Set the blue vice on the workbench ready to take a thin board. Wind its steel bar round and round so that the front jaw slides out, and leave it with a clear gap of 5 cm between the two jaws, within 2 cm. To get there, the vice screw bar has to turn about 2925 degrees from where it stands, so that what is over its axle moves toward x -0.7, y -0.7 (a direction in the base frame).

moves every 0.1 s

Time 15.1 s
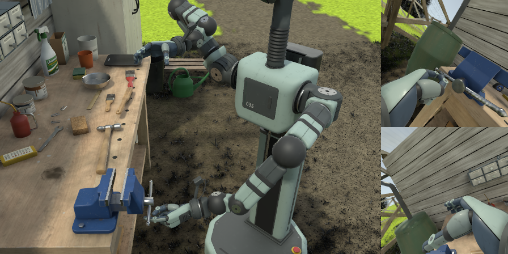C534 R470609510477519404403486520081t513490603i518589604m503590605r489590602e491596607 L472711448412515546545492589000t528435579i519418605m504466554r492468549e570649445

L502446514i500492497
L501456533i503494498
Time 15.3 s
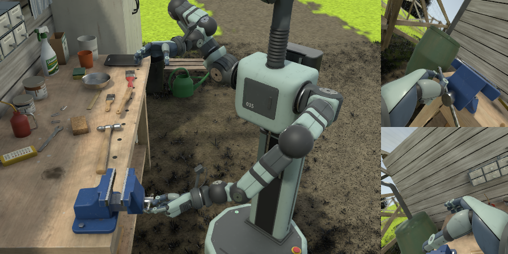C534 R470609510477519404403486520081t513490603i518589604m503590605r489590602e491596608 L472697449412515545544491589000t528435579i515408602m504466554r492468549e572639444

R502499502 L501472547i505496499
L501495554i506499500
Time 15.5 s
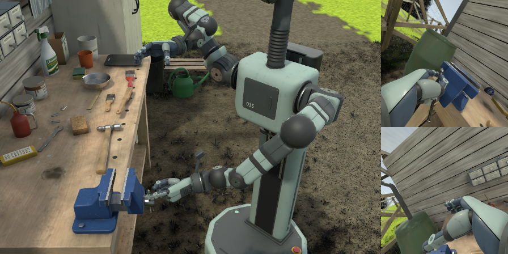C534 R471609510477519404403485520081t513490603i518589604m503590605r489590602e491596608 L473690458412515545544491589000t528435579i516401599m504466554r492468549e572633446

L500514555i507502501
L500535545i505506503
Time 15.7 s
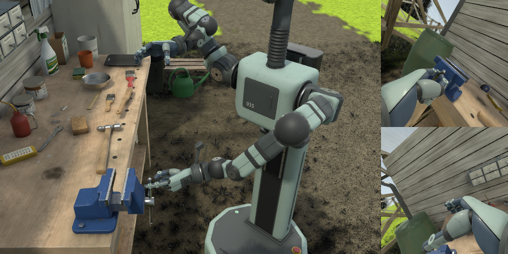C534 R471609510477519405403485520081t513490603i518589604m503590605r489590602e491596607 L473692469412515545544492590000t528435579i523397597m504466554r492468549e567635448

R500500501 L500549531i503509505
L501557510i500510505
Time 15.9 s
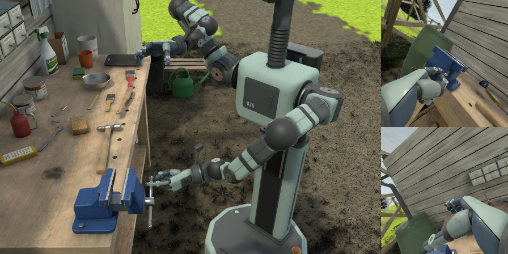C534 R471609510477519404403485520081t513490603i518589604m503590605r489590602e491596607 L473698474412514545544493590000t528435579i529398597m504466554r492468549e562643452

L501558489i498510505
L502548468i496506503
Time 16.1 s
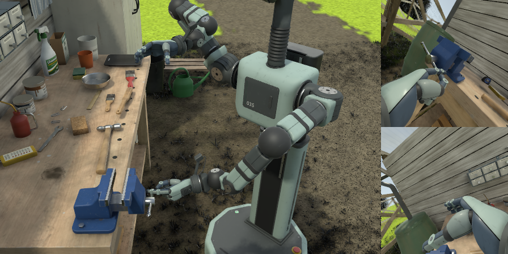C534 R471609511477519404403485520081t513490603i518589604m503590605r489590602e491596607 L473709475412515545545494589000t528435579i532407601m504466554r492468549e560652454

L503534454i494503501
R502499499 L503512446i494500500
